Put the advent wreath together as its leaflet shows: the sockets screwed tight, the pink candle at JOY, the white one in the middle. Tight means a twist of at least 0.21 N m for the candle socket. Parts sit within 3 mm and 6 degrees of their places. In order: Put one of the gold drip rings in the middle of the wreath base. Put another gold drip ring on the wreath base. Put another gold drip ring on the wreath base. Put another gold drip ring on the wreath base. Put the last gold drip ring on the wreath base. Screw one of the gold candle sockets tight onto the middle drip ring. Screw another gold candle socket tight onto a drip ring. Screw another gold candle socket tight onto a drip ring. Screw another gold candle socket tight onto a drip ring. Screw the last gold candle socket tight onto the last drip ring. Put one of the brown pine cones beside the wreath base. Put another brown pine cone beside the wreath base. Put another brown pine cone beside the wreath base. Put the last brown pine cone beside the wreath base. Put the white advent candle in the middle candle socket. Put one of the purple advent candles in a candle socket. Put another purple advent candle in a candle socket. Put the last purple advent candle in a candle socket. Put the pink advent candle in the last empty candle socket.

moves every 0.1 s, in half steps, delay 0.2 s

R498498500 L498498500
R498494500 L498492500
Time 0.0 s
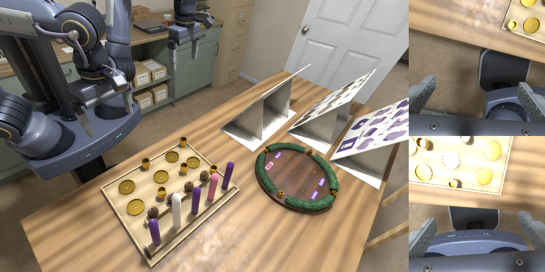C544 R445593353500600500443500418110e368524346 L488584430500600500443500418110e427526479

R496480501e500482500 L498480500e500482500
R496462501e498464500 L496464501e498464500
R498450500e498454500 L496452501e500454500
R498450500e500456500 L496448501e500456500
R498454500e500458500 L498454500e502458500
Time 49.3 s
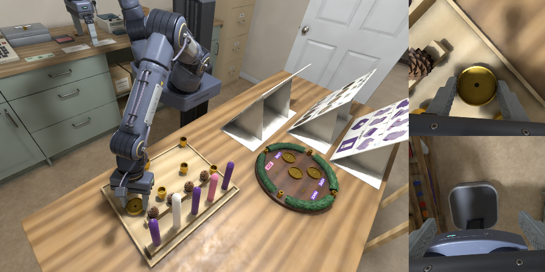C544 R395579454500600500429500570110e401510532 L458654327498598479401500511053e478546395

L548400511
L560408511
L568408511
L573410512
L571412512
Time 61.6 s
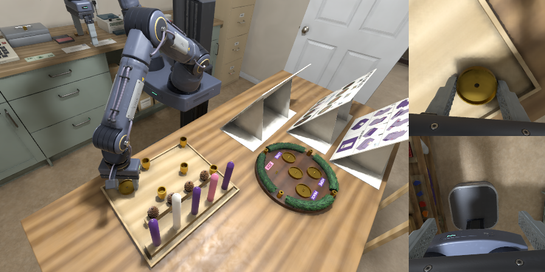C544 R395579454500600500429500570110e401510532 L446658344500600500400500499053e464547400

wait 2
L500490502
L503476503500498500500
L514444509500488500500
L531420517500478500500
L559430532500472500500
L586464544500474500500
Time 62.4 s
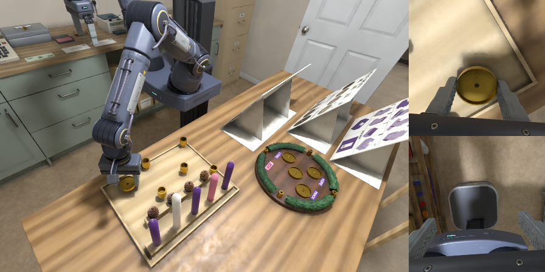C544 R395579454500600500429500570110e401510532 L448650345500600500400500493053e465543402

L602486548500474500500
L602496548500476500500
L604498550500476500500e542470521
L605498547502476500500e541474519
L604498542502476500500
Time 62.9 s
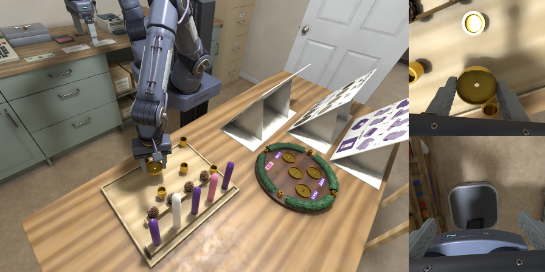C544 R395579454500600500429500570110e401510532 L472643356500600499405499470053e478529411

L607498535500476498500
L610498532500476498500
L611498528500476500500
L612498523500476500500
L613498519500476500500
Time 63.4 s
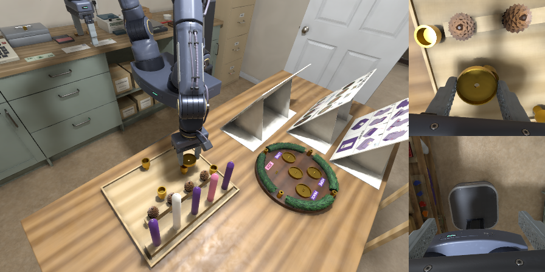C544 R395579454500600500429500570110e401510532 L500643366500600500414500449053e490523415

L610498515500478500500
L611498511500478500500
L612498507500476498500
L613498502500476498500
L614498496500476500500
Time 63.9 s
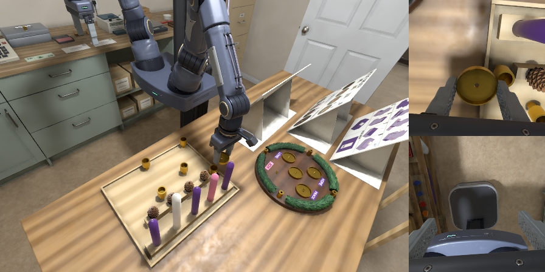C544 R395579454500600500429500570110e401510532 L530643370499600500427499432053e503524414

L611498491500476500500
L612498488500476498500
L610496487500476498500
L614496486500476500500
L604500486498478500500
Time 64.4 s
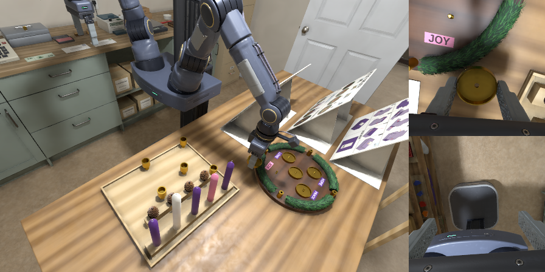C544 R395579454500600500429500570110e401510532 L560643368500600500444500417053e513532407

L580516490498480499500
L546530495500484498500
L516522498500492500500
hold
hold
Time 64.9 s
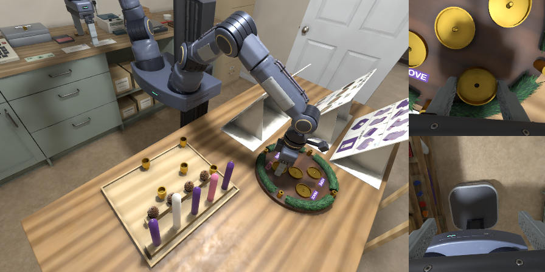C544 R395579454500600500429500570110e401510532 L581648365500600500459500409053e524546399

L501498504
L501498504
hold
hold
hold
L500506502
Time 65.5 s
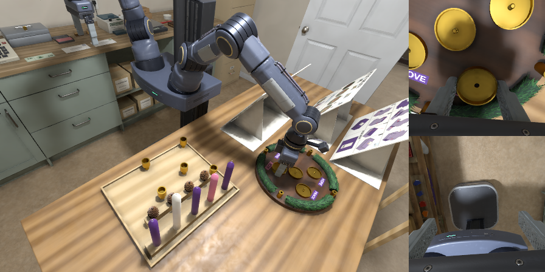C544 R395579454500600500429500570110e401510532 L581648365500600500459500409053e525547399

L500514502500498498500
hold
L499502504
hold
hold
hold
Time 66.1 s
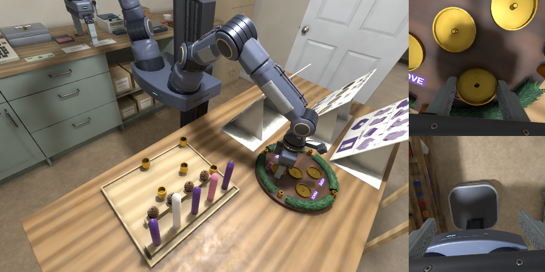C544 R395579454500600500429500570110e401510532 L581650365500600500460500408053e525547398

L500498502
L500500502
L500504502
L500506502
L499504502
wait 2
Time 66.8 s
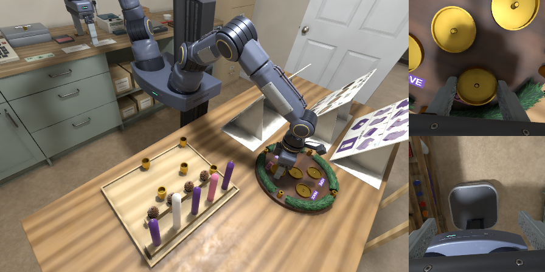C544 R395579454500600500429500570110e401510532 L581651364500600500460500408053e525548398

hold
L500510502
L500522502
L500516502
L500504502
hold
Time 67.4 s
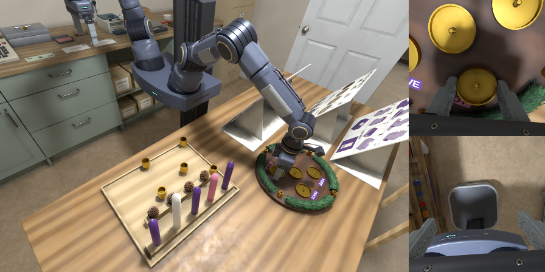C544 R395579454500600500429500570110e401510532 L580654364500600500460500408053e525550397

hold
L499498502500500500510
hold
hold
hold
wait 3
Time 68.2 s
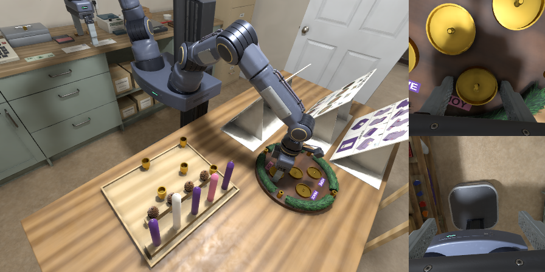C544 R395579454500600500429500570110e401510532 L580655364500600500460500408063e525550397

hold
L501490504
L499476504498498500500
L487444507498484500500
L470420511500470500500
L439430520500462500500
L410460529500462502500
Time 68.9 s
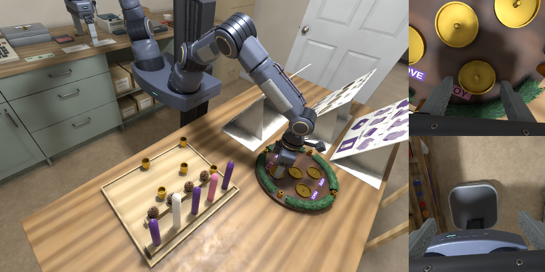C544 R395579454500600500429500570110e401510532 L579647365500600499467499406063e524546399

L397484534500464502500e437448529
L393492533500466500500
L392494529502466500500
L394494522502466501500
L392496503500464502500
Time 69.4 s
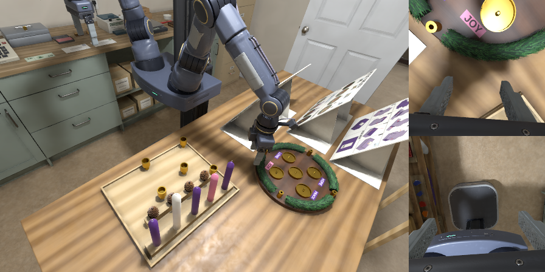C544 R395579454500600500429500570110e401510532 L554639372501600499500499400063e508530408

L395496481500464500500
L402496457500464500500
L410498447500466502500
L439514459500472502500
L464528476500478502500
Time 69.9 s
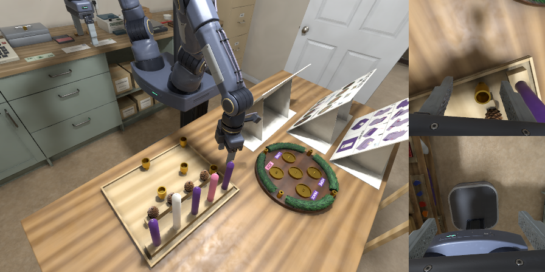C544 R395579454500600500429500570110e401510532 L527638367500600500532500405063e492525412

L488522491498486500500
hold
hold
hold
hold
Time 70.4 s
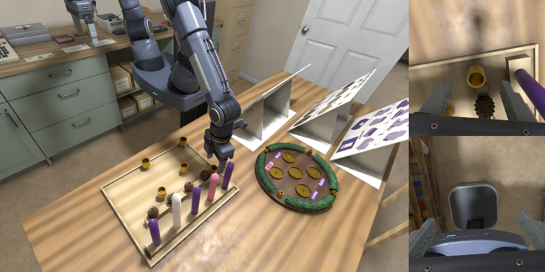C544 R395579454500600500429500570110e401510532 L520643362500600500545500411063e486530408

L499498502500502500476
hold
L499498502500500500500
hold
hold
hold
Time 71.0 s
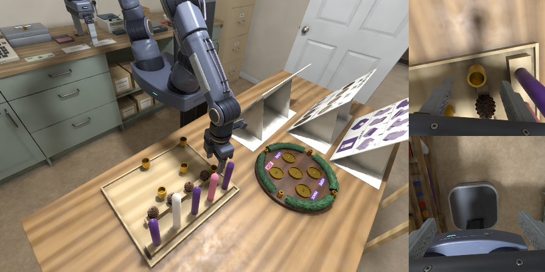C544 R395579454500600500429500570110e401510532 L520643362500600500545500411063e486530408

hold
hold
L501512504
L501534504
L501546504
L500544502
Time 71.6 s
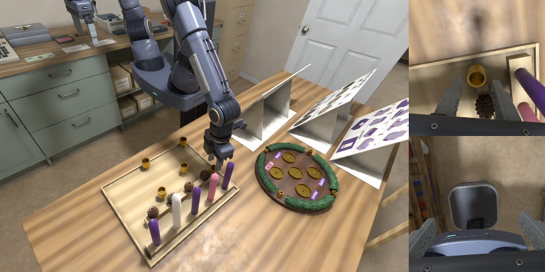C544 R395579454500600500429500570110e401510532 L520643362500600500545500411039e486530407

L500530502500500500500
L500512502
hold
hold
L499498502500500500461
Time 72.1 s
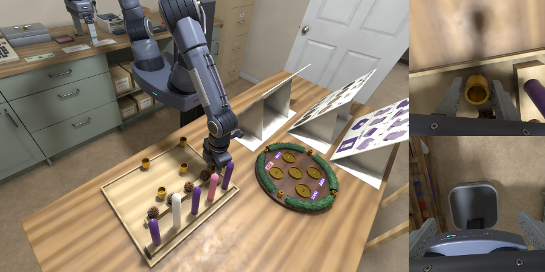C544 R395579454500600500429500570110e401510532 L520653362500600500545500411039e486536402

hold
hold
hold
hold
hold
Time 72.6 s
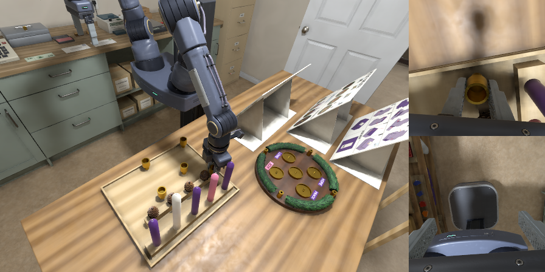C544 R395579454500600500429500570110e401510532 L520653362500600500545500411028e486536402

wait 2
L501486504
L502472508500496500500
L499458531500478500500
L503454557500456500500
L531464563500442500500
L563480551500440500500
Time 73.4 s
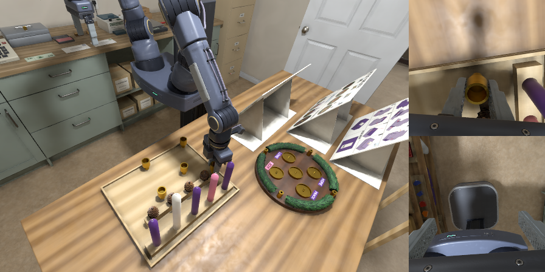C544 R395579454500600500429500570110e401510532 L520648364500600500551500414028e485532405

L589488522500444500500
L604486498500446500500
L608486487500450500500
L608486487500452500500
L608484487500452498500
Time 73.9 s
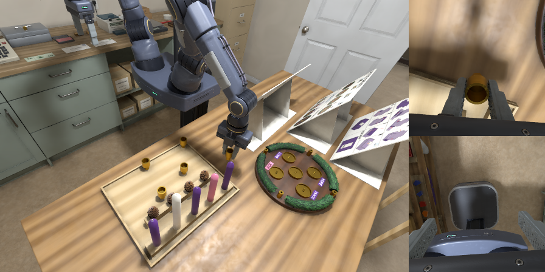C544 R395579454500600500429500570110e401510532 L537642373500600500587500450028e490530407

L606484488500452498500
L608484489500450500500
L606486490500450500500
L608486487500450498500
L608486487498452499500
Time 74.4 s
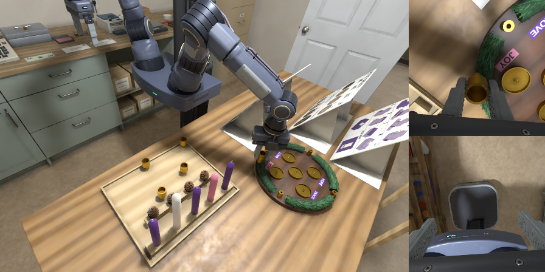C544 R395579454500600500429500570110e401510532 L565639370500600501600500494028e503542397

L606484488498452499500
L600488489498452500500
L574506493500458500500
L545524498500466498500
L518520500498480499500
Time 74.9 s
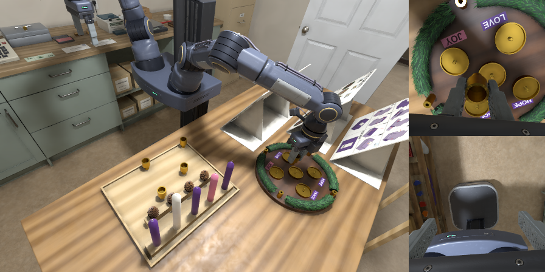C544 R395579454500600500429500570110e401510532 L593636366499600500592500538028e523557392

hold
L499498502
hold
hold
hold
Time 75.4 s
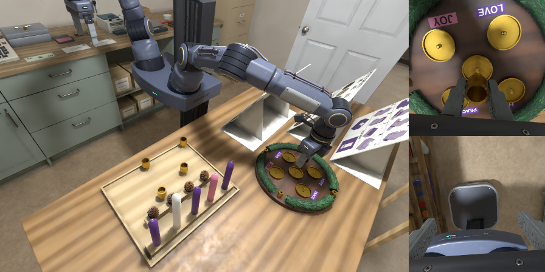C544 R395579454500600500429500570110e401510532 L599640365500600500585500553028e528562392

L501514504e501516494
L501530504
L501530504502500500500
L499514504
L499504504
hold
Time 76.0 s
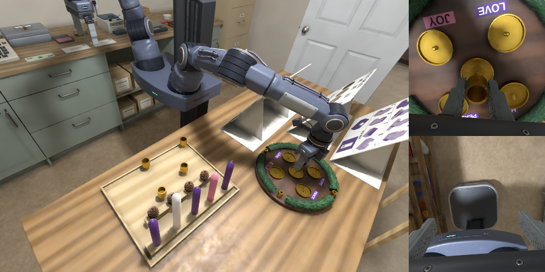C544 R395579454500600500429500570110e401510532 L600645365500600500585500552028e528566391

hold
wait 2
L500502502
L500508502
hold
hold
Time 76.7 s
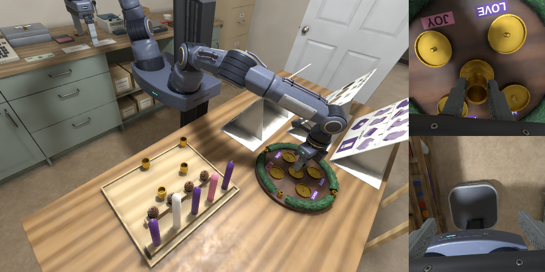C544 R395579454500600500429500570110e401510532 L599646365500600501585500552028e528567391

hold
L500506502
L500512502
hold
L500502502
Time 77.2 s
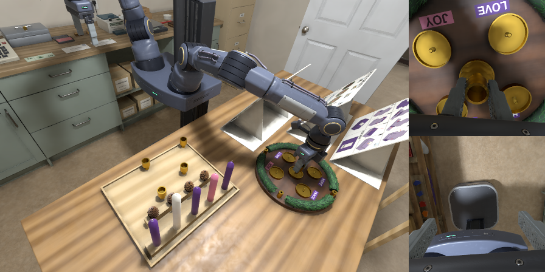C544 R395579454500600500429500570110e401510532 L600647365500600501585500552028e529567390

hold
hold
L500500502500544500500
L500500502498588500500
L500500502498608500500
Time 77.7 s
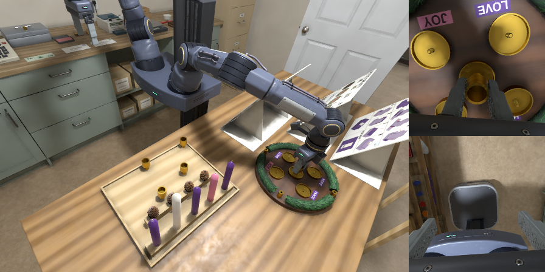C544 R395579454500600500429500570110e401510532 L600648365500600501587500550028e529568390

L501500504500610500500e505492505
L501500504498608500500
L501500504498610500500
L501500504500610500500
L501500504500610500500
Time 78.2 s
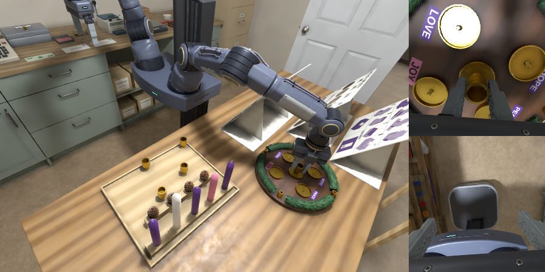C544 R395579454500600500429500570110e401510532 L599648365500600501590500457028e530565392

L503500503500610500500
L503500503500610500500
L503500503500610500500e510494508
L502500501500610500500
L502500501500610500500
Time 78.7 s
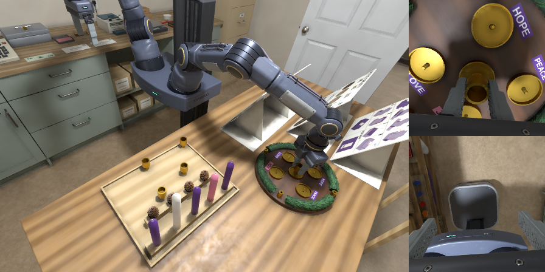C544 R395579454500600500429500570110e401510532 L599649366500600500512500401028e533561395

L502500501500608500500
L502500501500610500500
L502500501500610500500
L502500501500610500500
L502500501500608500500e510498506
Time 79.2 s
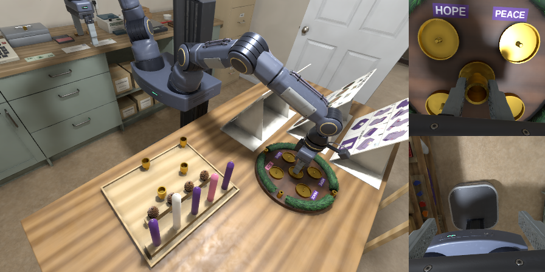C544 R395579454500600500429500570110e401510532 L599649366500600500430500428028e536558398

L502500501500610500500
L500500500500608500500
L500500500500610500500
L500500500500610500500
L500500502500612500500
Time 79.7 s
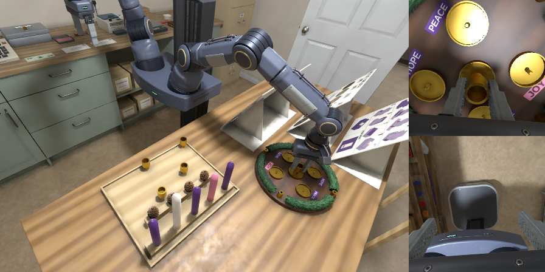C544 R395579454500600500429500570110e401510532 L599649366500600500402500520028e539556401

L500500502500608500500
L499498502500610500500
L499498502500610500500
L499498502500610500500
L499498502500602500500
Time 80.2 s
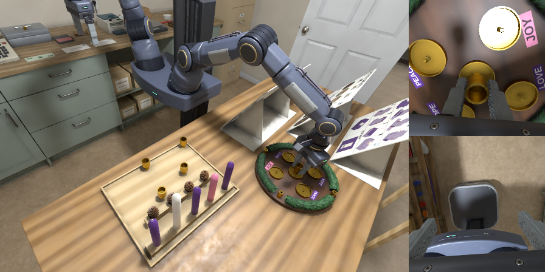C544 R395579454500600500429500570110e401510532 L600649366500600500473500596028e543554405

L499498502500566500500
hold
hold
L499498504500500500500
hold
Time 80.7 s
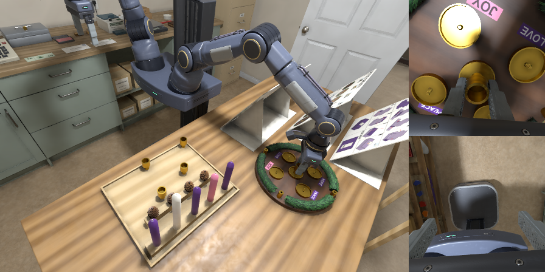C544 R395579454500600500429500570110e401510532 L600649366500600500532500595028e545553408

hold
L499498504500500500510
L499498504500500500508
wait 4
L500500500500492500500
L499500502500456500500
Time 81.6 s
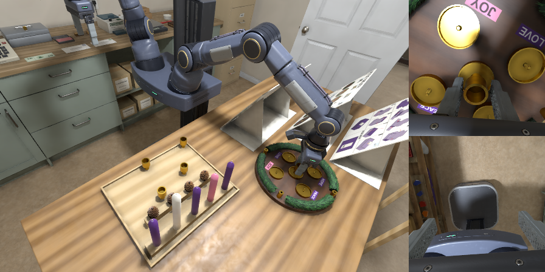C544 R395579454500600500429500570110e401510532 L600649366500600501532500595036e545552408

L499498502500416500500
L500496502500396500500e483508481
L500498502500392500500
L499498502500394500500
L499498504500394500500
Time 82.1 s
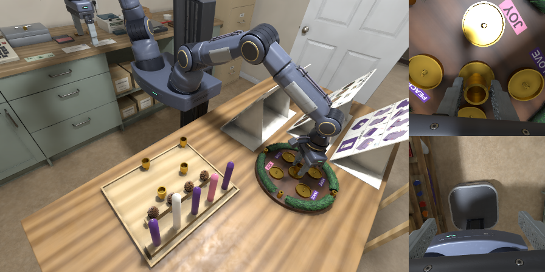C544 R395579454500600500429500570110e401510532 L599649366500600501491499600036e543553406

L499498502500392500500
L500498502500390500500
L500498502500392500500
L500498502500392500500
L500498502500392500500
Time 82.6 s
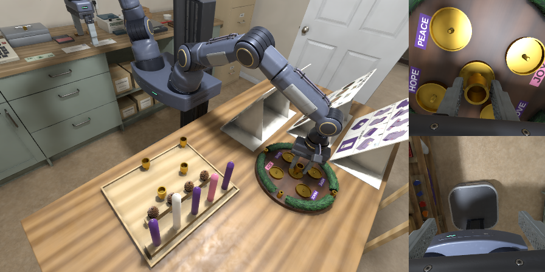C544 R395579454500600500429500570110e401510532 L599649366500600500412500547036e540555402

L499498502500394500500e483514481
L499498504500392500500
L499498502500392500500
L500498502500392500500
L500498502500392500500
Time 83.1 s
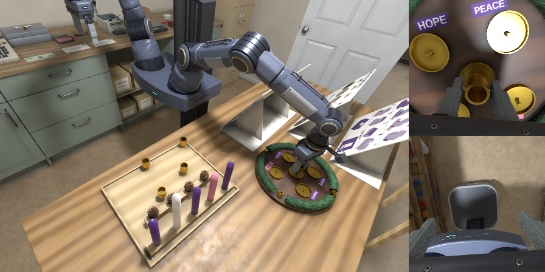C544 R395579454500600500429500570110e401510532 L599649366500600500418500443036e536557398

L500498502500392500500
L499498502500392500500
L500498502500392500500
L501498504500392500500
L499498502500392500500e489518486
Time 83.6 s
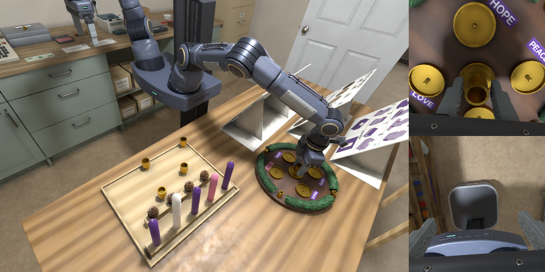C544 R395579454500600500429500570110e401510532 L599649366500600501502501400036e533560396

L499498502500394500500
L500498502500392500500
L500498502500394498500
L501498504500392498500
L499498504500400500500
